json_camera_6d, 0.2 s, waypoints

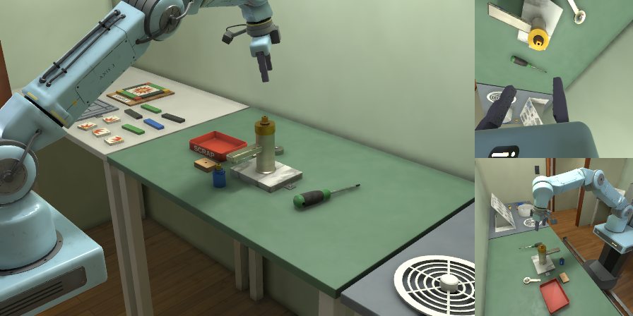R 77 -231 1408, 22 86 47, 15 -51 85, 64. Base. Camera 680, -4 -91 -42
{"arm": {"position": [0.077, -0.231, 1.408], "rotation": [-0.964, 0.110, 0.241, 0.154, -0.506, 0.849], "gripper": 0.064}, "base": [0.000, 0.000, 0.000]}

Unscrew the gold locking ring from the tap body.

{"arm": {"position": [0.088, -0.202, 1.403], "rotation": [-0.795, -0.157, 0.585, 0.585, -0.449, 0.675], "gripper": 0.064}, "base": [0.000, 0.000, 0.000]}
